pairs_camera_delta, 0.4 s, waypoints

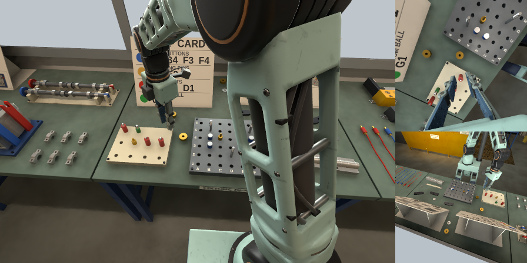R -107 -37 650, 0 63 78, 66 59 -47, 30. Base. Camera 625, 0 -63 -77

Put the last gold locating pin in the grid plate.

position x=-123 y=+16 z=+10 rotation rx=+0.1 ry=-0.3 rz=+0.2 | base forward=+0 left=+0 turn_left=+0.0
